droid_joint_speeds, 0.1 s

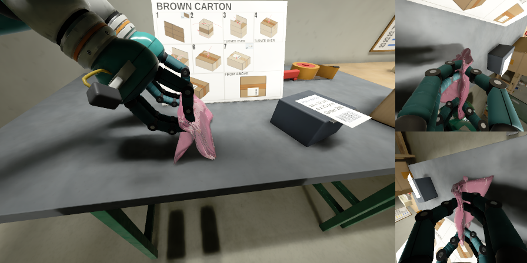R joints 109 5 -104 70 101 -101 -6, 403 -11 85, -1 -65 -76, 2 76 -65, 0, tips 0 -11 143, 12 6 145, -12 7 145. L joints 64 36 -48 85 88 -67 138, 503 -13 82, -1 -64 -77, -1 -77 64, 0, tips 0 13 145, 12 -2 147, -12 -4 147. Torso joints 474. Base. Head -7 40. Camera 192 -10 235, 76 -9 -65, -12 -99 0

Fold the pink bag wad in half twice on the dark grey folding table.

[-0.01, -0.08, -0.02, -0.11, 0.05, 0.34, -0.02, 1.00, 0.000, 0.000, 0.000, 0.000, 0.000, 0.000, 0.000, 0.000, 0.000, 0.04, 0.10, -0.13, 0.01, -0.13, -0.15, 0.06, 1.00, 0.000, 0.000, 0.000, 0.000, 0.000, 0.000, 0.000, 0.000, 0.000, 0.001, 0.000, 0.000, 0.00, 0.00, 0.00]
